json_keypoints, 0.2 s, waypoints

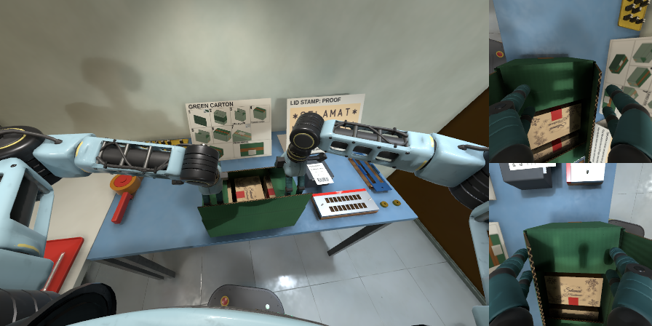R 468 -103 210, 9 1 -100, -97 -22 -9, 112, tips 18 -66 129, 19 64 130, -19 63 130, -19 -66 129. L 415 135 222, 40 9 -91, 89 21 41, 108, tips 19 59 131, 19 -65 130, -19 -63 130, -19 59 131. Base. Head 6 49. Camera 131 9 666, 65 6 -75, 10 -100 0
{"right": {"points": [456.5, -104.6, 329.3, 531.6, -88.2, 216.0, 403.8, -117.5, 203.7], "thumb": [18.4, -66.0, 129.0], "index": [18.6, 63.7, 130.3], "middle": [-18.6, 63.2, 130.0], "ring": [-18.6, -66.2, 128.8]}, "left": {"points": [366.8, 123.6, 331.5, 472.0, 148.2, 248.8, 358.3, 121.6, 195.7], "thumb": [18.7, 59.1, 131.4], "index": [18.6, -65.4, 129.5], "middle": [-18.6, -63.1, 129.9], "ring": [-18.6, 58.6, 131.4]}, "base": [0.0, 0.0, 0.000], "head": [0.098, 0.851]}

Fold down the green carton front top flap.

{"right": {"points": [485.0, -97.6, 318.5, 511.5, -91.5, 188.6, 404.0, -116.1, 215.1], "thumb": [18.4, -54.9, 132.6], "index": [18.6, 61.0, 130.9], "middle": [-18.6, 60.5, 130.9], "ring": [-18.6, -54.5, 132.4]}, "left": {"points": [373.6, 124.8, 374.4, 471.7, 148.1, 284.4, 358.5, 121.7, 240.1], "thumb": [18.7, 59.1, 131.6], "index": [18.6, -60.8, 131.2], "middle": [-18.6, -60.6, 130.9], "ring": [-18.6, 60.6, 131.3]}, "base": [-0.1, 0.0, 0.000], "head": [0.101, 0.851]}
